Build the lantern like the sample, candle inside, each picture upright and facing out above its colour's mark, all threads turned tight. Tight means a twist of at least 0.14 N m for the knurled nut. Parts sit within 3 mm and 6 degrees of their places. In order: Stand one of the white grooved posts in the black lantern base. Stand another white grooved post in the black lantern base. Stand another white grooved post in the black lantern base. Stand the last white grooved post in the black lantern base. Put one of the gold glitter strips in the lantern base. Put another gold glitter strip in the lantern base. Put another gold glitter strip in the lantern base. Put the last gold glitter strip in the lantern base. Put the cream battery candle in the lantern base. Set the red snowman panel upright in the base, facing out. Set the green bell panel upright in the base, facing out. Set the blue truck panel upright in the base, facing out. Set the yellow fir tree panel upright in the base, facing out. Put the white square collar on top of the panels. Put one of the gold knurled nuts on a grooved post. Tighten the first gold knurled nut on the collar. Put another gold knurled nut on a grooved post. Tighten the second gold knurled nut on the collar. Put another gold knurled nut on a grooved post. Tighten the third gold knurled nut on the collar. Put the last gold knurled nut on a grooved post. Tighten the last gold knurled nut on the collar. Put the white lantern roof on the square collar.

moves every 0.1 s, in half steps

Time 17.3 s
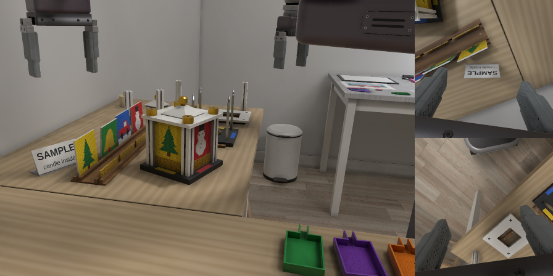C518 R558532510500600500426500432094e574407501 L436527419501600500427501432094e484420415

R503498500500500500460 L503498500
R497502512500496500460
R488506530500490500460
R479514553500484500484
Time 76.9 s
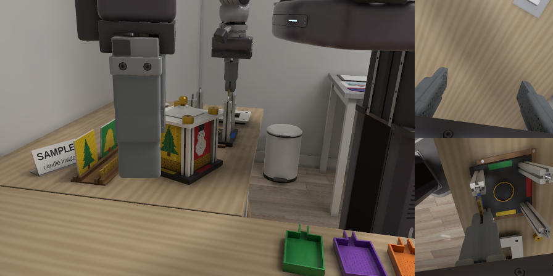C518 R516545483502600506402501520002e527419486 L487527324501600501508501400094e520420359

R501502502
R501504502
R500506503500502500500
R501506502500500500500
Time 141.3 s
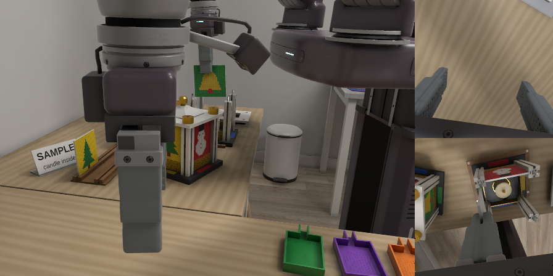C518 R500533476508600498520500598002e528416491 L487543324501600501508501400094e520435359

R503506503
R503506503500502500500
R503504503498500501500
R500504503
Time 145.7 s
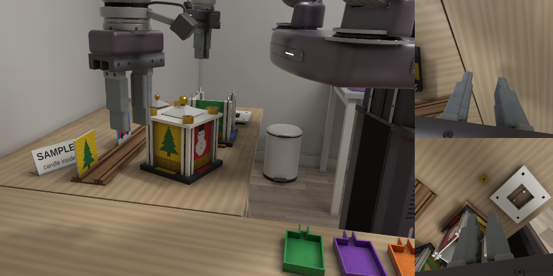C518 R496529527500600499575501566013e531413512 L472539381501600499439500421032e511424391

R494474585502530499500 L472498609503538500500
R497482557503520500500 L471498608503538500500
R500490528 L471498608501540502500
R502496509 L473500607501540502500
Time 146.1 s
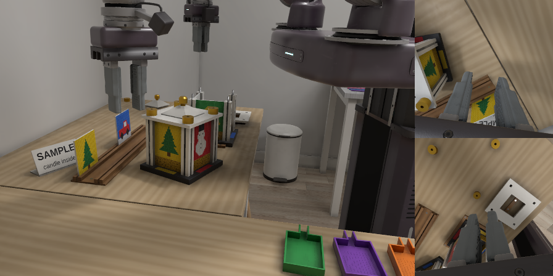C518 R495526537500600499582501557013e532413517 L467539401501600499422500438032e507425404

L473502607503538500500
L471506608503540500500
R502498499500502500500 L471512608501540502500
L473516607501540502500
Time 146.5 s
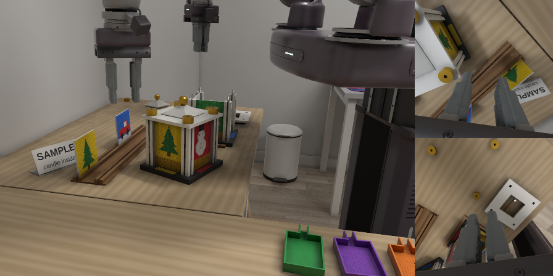C518 R495526537500600500583500556013e532413517 L460541426500600499406500466032e504429417

L473522607502540499500
L473528604503538500500
L472532602501538502500
L473532601501540502500
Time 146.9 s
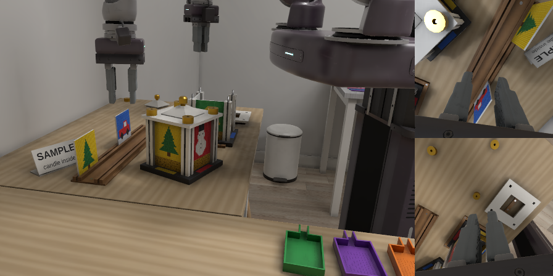C518 R495526537500600500583500556013e532413517 L455547448501600499400501494032e500438430

L475532600501540502500
L476530591501536502500
L481524572501528502500
L486514547504518502500
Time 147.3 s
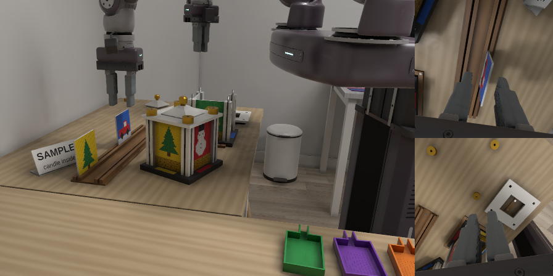C518 R495526537500600500583500556013e532413517 L450553465501600498401501517032e498450441

L495506522
L499502506501502502500
L502500499
hold
hold
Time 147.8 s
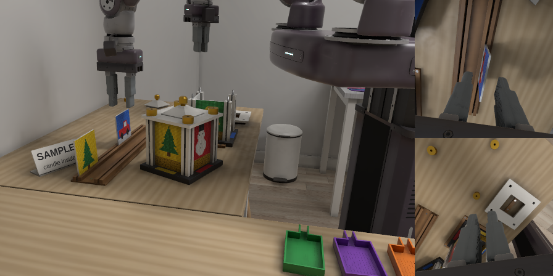C518 R495526537500600500583500556013e532413517 L450553467500600499402500519032e498452443

hold
R502498496 L502496496
hold
R502498496
L503498497
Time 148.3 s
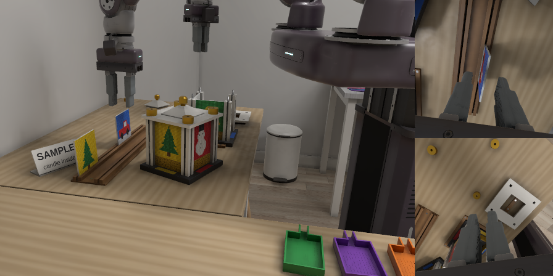C518 R495526537500600500583500556013e532413517 L450553467500600499402500519032e498452442

hold
hold
L505520496502500499500
L505542493
L503544495
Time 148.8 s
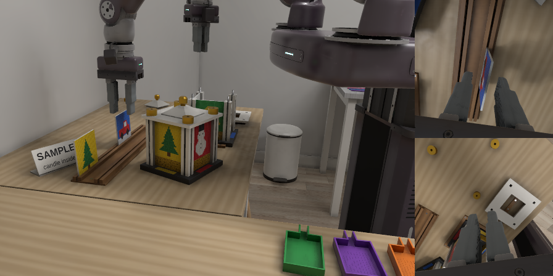C518 R495526537500600500583500556013e532413517 L450559466501600500402501519032e497455443

L502532499500500500500
L502516499
hold
hold
hold
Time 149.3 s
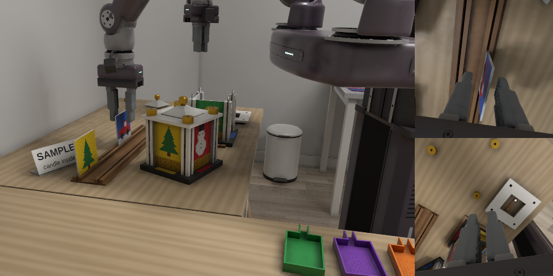C518 R495526537500600500583500556013e532413517 L450562466501600500402501519032e496458443

L502498499500500500468
hold
hold
hold
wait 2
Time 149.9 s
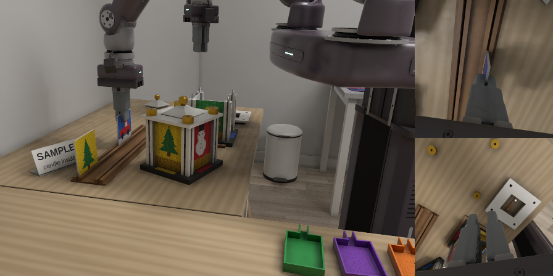C518 R495526537500600500583500556013e532413517 L450562466501600499402501519002e496458443

L502476499
L507452499
L529432505
L554424510
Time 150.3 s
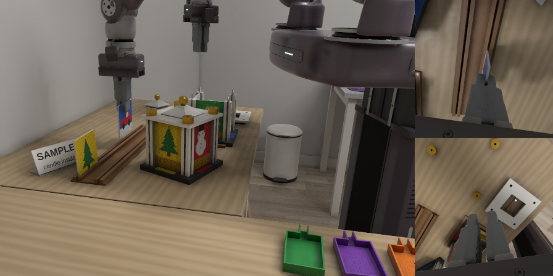C518 R494527537500600500583500556013e532413517 L452554467501600500402501519002e499451443

L571424515
L578428517
L581434517
L582434516
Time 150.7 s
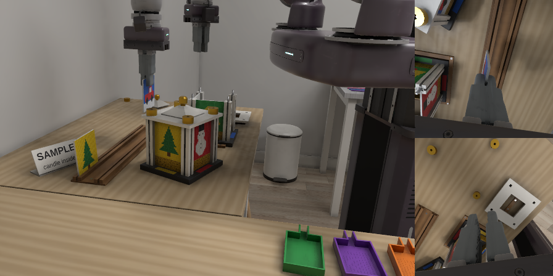C518 R495526537500600500583500556013e532413517 L467539470500600500402500519002e510434443

L588440517
L592446519
L596458520
L600468522502500499500
